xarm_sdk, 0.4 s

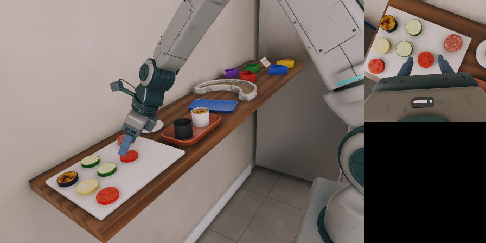R 629 -6 57, 46 21 -86, 41 -91 0, 64. Camera 115 419 414, 54 -73 -43, -83 -56 -10
arm.set_servo_cartesian([628.6, -6.3, 57.4, -179.7, -30.7, 23.9])
arm.set_gripper_position(498)

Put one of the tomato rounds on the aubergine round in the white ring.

arm.set_servo_cartesian([634.8, -4.3, 32.0, -179.7, -30.7, 23.9])
